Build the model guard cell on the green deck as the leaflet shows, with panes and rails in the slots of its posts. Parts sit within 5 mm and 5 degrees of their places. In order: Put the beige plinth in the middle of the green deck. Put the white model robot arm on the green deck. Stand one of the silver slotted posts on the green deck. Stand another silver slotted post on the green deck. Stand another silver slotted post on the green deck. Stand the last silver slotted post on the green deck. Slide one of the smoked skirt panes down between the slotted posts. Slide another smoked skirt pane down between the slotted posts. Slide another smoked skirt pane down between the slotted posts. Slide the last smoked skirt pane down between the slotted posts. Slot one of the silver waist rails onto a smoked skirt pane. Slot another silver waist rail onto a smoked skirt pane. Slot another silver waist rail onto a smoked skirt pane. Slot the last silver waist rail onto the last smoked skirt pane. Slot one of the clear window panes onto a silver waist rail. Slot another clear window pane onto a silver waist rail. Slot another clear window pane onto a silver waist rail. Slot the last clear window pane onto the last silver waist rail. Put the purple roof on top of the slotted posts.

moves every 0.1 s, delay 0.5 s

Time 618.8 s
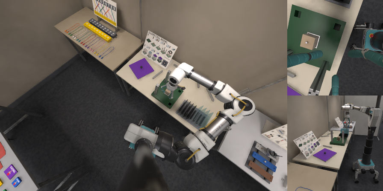C569 R555708333505600504422506438059t500464700i531518700m469518700e624630281 E524569

B498500499
hold
hold
hold
B499501499
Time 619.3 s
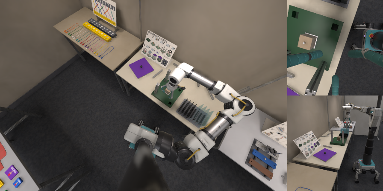C569 R555708333505600504422506438059t500464700i531518700m469518700e624630281 E524569

hold
B498501499
hold
B497500499
B497500499
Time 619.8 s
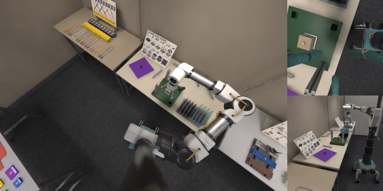C569 R555708333505600504422506438059t500464700i531518700m469518700e624630281 E524569

B497501498
B497501498
B496501498
B496501498
B496501498
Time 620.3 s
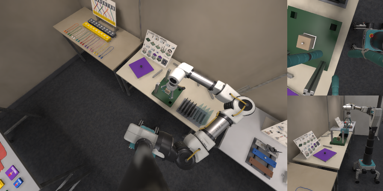C569 R555708333505600504422506438059t500464700i531518700m469518700e624630281 E524569

B496501498
B495501498
B495501498
B495501497
B495501497
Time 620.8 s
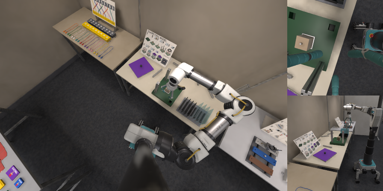C569 R555708333505600504422506438059t500464700i531518700m469518700e624630281 E524569

B502500501
hold
hold
hold
hold
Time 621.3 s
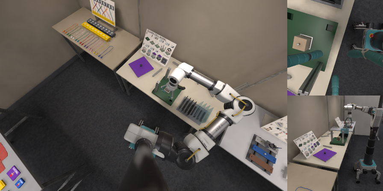C569 R555708333505600504422506438059t500464700i531518700m469518700e624630281 E524569

hold
hold
hold
hold
hold
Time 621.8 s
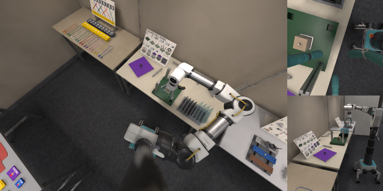C569 R555708333505600504422506438059t500464700i531518700m469518700e624630281 E524569

hold
hold
hold
hold
hold
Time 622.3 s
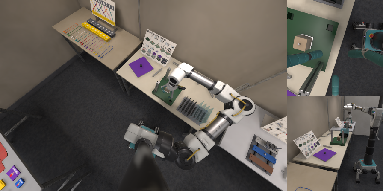C569 R555708333505600504422506438059t500464700i531518700m469518700e624630281 E524569

hold
B503499501
B505499503
B506499503
hold
B498500499 E505500
E521500
E545500
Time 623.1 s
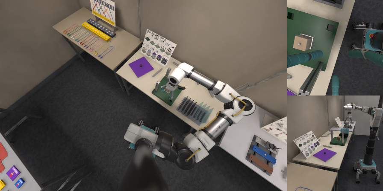C569 R555708333505600504422506438059t500464700i531518700m469518700e624630281 E524569

E573500
E601500
E626500
E647500
E663500
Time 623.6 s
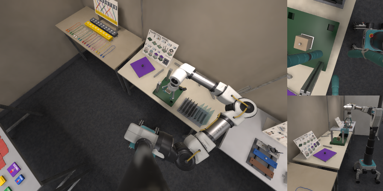C569 R561708329505600504417507444059t500464700i531518700m469518700e627630273 E528569

E674500
E678500
E676500
E667500
E653500
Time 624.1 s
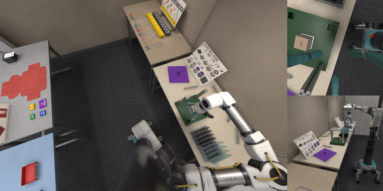C569 R608708273506600500400506506059t500464700i531518700m469518700e626630188 E565569

E634500
E610500
E583500
E552500
hold
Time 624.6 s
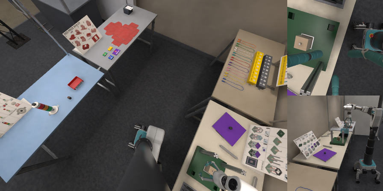C569 R599708173504600495443506582059t500464700i531518700m469518700e542630107 E617569

hold
hold
hold
hold
hold
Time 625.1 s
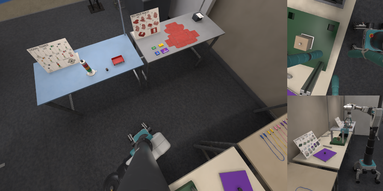C569 R565708137501600494483506598059t500464700i531518700m469518700e486630101 E642569

R501499502501499503500
R501499502502497506500
R502499501503495510500
R503499501505493513500
R504499501506491515500
R504499501507491517500
R504500501507491516500
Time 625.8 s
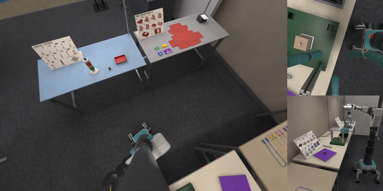C569 R564708136498600495482504598059t500464700i531518700m469518700e486630101 E643569

R504500501507492515500
R503500501506493511500
R502499501504495508500
R501499501502497505500
hold
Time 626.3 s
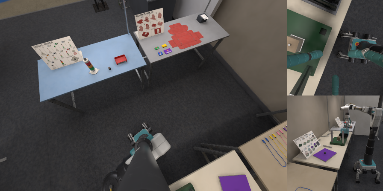C569 R564708137477597502471491595059t500464700i531518700m469518700e497632103 E643569

hold
hold
hold
E495500
R500499502 E480500
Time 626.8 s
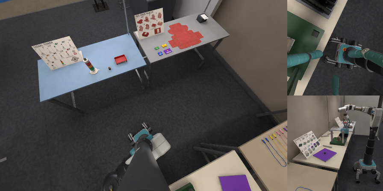C569 R563708137468594505467483593059t500464700i531518700m469518700e503633105 E643569

E455500
E427500
E399500
E374500
E353500
E336500
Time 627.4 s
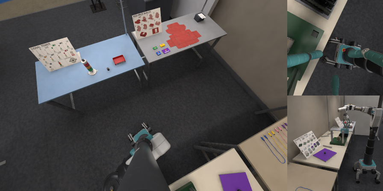C569 R570708141467594503461483591059t500464700i531518700m469518700e511633106 E639569

E326500
E322500
E324500
E333500
E346500
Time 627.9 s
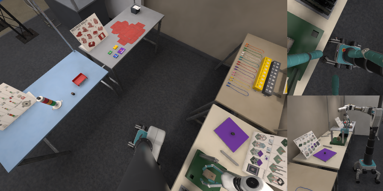C569 R613708212474594480410484540059t500464700i531518700m469518700e594633146 E596569

E366500
E390500
E418500
E448500
hold
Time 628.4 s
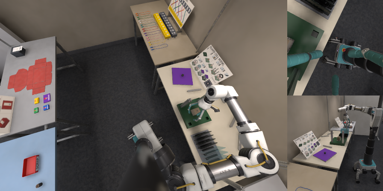C569 R593708300497594467409484462059t500464700i531518700m469518700e627633241 E549569

hold
hold
hold
hold
hold
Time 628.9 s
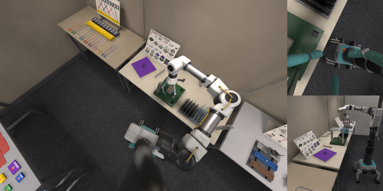C569 R555708332511594469434484427059t500464700i531518700m469518700e612633294 E524569

hold
B501506500
B502520500
B504536499
B505548499
B506552499
B505548499
B504535499
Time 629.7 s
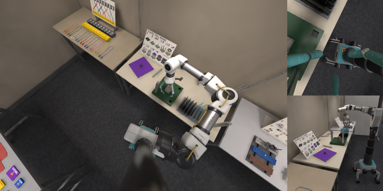C569 R553708334511595469435483426059t500464700i531518700m469518700e607633297 E524569

B502517500
B497503500
B487499500
B475502500
B463507500
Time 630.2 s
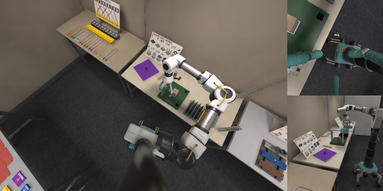C569 R555708332512594468434484426059t500464700i531518700m469518700e613633294 E524569

B453510500
B444513500
B438513500
B434512499
B433510499
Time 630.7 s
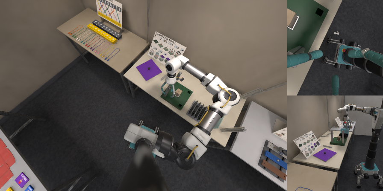C569 R555708332510594469434483426059t500464700i531518700m469518700e609633291 E524569

B434510499
B437509499
B443509500
B451508500
B461507500
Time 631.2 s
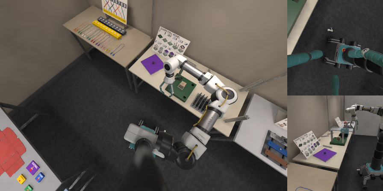C569 R554708332512594469434484426059t500464700i531518700m469518700e610633292 E524569

B472505499
B484503500
hold
hold
hold
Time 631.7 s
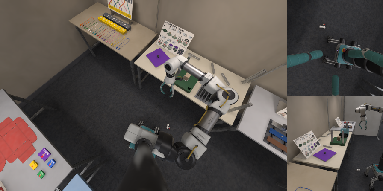C569 R555708333511594469434484426059t500464700i531518700m469518700e612633296 E524569

hold
hold
hold
hold
hold
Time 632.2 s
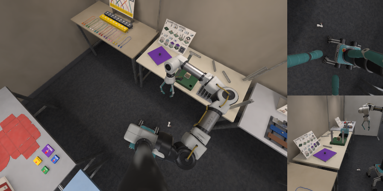C569 R555708333511594469434483426059t500464700i531518700m469518700e612633294 E524569

hold
hold
R498502499
R498505499e502509499
R498510499e502516500
